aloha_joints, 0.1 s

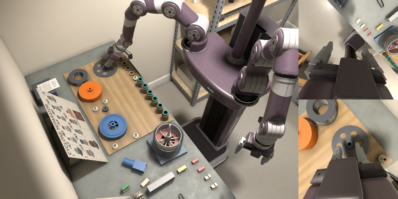R joints 52 54 36 77 -33 -24 13, 407 -554 71, 50 -28 -82, -50 -87 -1, 44. L joints 52 2 20 123 0 35 -20, 234 409 321, 0 1 -100, 53 -85 0, 94. Torso joints 850. Base. Camera 806 540 1313, -31 -47 -82, -85 53 1
[0.908, 0.027, 0.355, 2.149, 0.000, 0.604, -0.350, 1.00, 0.908, 0.948, 0.623, 1.348, -0.576, -0.415, 0.221, 0.47, 0.850, 0.000, 0.000, 0.000]

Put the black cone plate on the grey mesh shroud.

[0.908, 0.027, 0.355, 2.149, -0.001, 0.604, -0.349, 1.00, 0.907, 0.953, 0.624, 1.334, -0.556, -0.408, 0.207, 0.47, 0.850, 0.000, 0.000, 0.000]
